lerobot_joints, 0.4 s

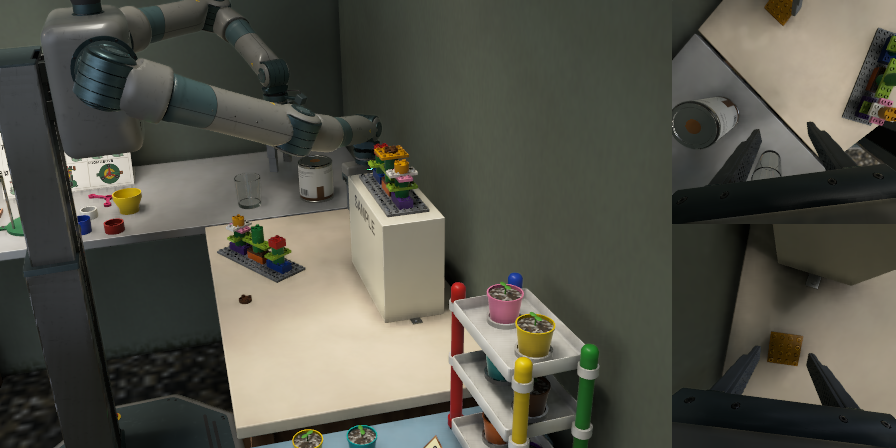R joints 65 -5 -85 42 68 -77 -45, 701 53 51, 0 0 -100, -100 -6 0, 80. L joints 93 47 -117 119 -101 67 -144, 504 249 177, 0 0 -100, -61 -79 1, 80. Torso joints 860. Base. Camera 109 -1808 911, 24 88 -41, 96 -28 -5
{"right_j1.pos": 65.3, "right_j2.pos": -4.7, "right_j3.pos": -84.6, "right_j4.pos": 42.3, "right_j5.pos": 67.6, "right_j6.pos": -76.5, "right_j7.pos": -45.1, "right_grip.pos": 63, "left_j1.pos": 92.7, "left_j2.pos": 47.4, "left_j3.pos": -117.3, "left_j4.pos": 119.1, "left_j5.pos": -101.2, "left_j6.pos": 66.9, "left_j7.pos": -144.3, "left_grip.pos": 62, "t1.pos": 860.2, "forward.pos": 0.0, "left.pos": 0.0, "turn_left.pos": 0.0}

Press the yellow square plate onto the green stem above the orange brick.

{"right_j1.pos": 64.5, "right_j2.pos": -5.5, "right_j3.pos": -84.7, "right_j4.pos": 40.0, "right_j5.pos": 67.2, "right_j6.pos": -75.2, "right_j7.pos": -46.2, "right_grip.pos": 63, "left_j1.pos": 92.7, "left_j2.pos": 47.4, "left_j3.pos": -117.3, "left_j4.pos": 119.0, "left_j5.pos": -101.2, "left_j6.pos": 66.9, "left_j7.pos": -144.3, "left_grip.pos": 62, "t1.pos": 860.1, "forward.pos": 0.1, "left.pos": -0.1, "turn_left.pos": 0.0}
